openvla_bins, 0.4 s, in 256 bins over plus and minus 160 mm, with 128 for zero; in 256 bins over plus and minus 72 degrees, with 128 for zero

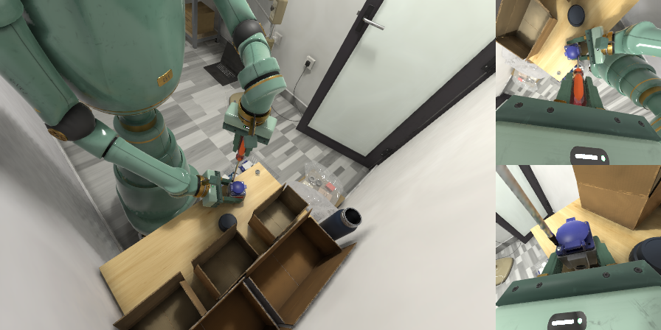R -39 95 773, 80 20 56, 15 85 -51, 51. L -15 -42 588, -20 54 82, -93 -36 1, 23. Base. Camera 1461, 20 -54 -82

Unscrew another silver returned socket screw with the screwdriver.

128 128 128 128 128 128 96 126 127 129 110 177 202 0 128 128 128
